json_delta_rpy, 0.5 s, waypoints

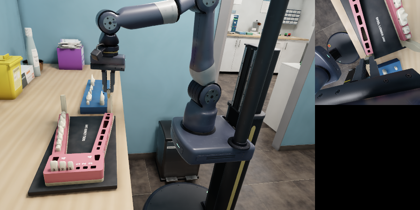R 460 63 169, 1 0 -100, 99 -12 1, 13. Base. Camera 457 803 453, -22 -88 -42, -98 20 8

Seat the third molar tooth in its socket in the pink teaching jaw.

{"arm": {"position": {"x": 3.9, "y": -11.0, "z": -50.0}, "rotation": {"roll": 0.0, "pitch": 0.2, "yaw": 0.1}, "grip": 0.00}, "base": {"forward": 0.2, "left": -0.2, "turn_left": 0.0}}
